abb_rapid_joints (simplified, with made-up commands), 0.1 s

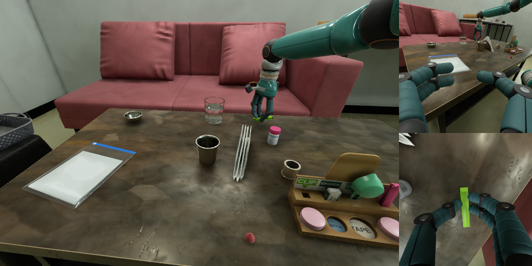R joints 48 69 -14 52 72 -76 5, 479 -627 40, 0 0 -100, 92 -39 0, 9, tips 0 -14 145, 12 12 146, -12 12 146. L joints 80 63 -96 61 24 74 129, 524 197 118, 11 -99 -6, -99 -11 4, 34, tips 0 26 130, 12 -25 131, -12 -25 130. Torso joints 279. Base. Head -39 32. Camera 154 -56 340, 66 -54 -52, -63 -78 0
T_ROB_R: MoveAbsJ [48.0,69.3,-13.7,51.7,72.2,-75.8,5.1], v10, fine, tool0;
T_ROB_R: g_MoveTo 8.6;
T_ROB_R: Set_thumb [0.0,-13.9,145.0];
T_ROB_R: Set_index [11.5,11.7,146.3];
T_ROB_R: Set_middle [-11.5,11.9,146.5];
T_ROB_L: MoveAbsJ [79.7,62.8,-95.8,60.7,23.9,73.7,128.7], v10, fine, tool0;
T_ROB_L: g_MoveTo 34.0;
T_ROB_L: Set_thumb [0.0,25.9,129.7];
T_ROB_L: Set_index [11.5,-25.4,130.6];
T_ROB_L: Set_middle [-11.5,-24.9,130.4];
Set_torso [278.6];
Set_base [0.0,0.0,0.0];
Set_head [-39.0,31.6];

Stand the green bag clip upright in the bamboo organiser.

T_ROB_R: MoveAbsJ [46.7,70.6,-12.7,53.0,73.1,-76.4,5.1], v60, fine, tool0;
T_ROB_R: g_MoveTo 0.0;
T_ROB_R: Set_thumb [0.0,-5.9,142.0];
T_ROB_R: Set_index [11.5,6.0,144.0];
T_ROB_R: Set_middle [-11.5,6.4,144.2];
T_ROB_L: g_MoveTo 34.4;
T_ROB_L: Set_thumb [0.0,25.8,129.7];
T_ROB_L: Set_index [11.5,-25.9,130.7];
T_ROB_L: Set_middle [-11.5,-25.0,130.3];
Set_base [-0.1,0.0,0.0];
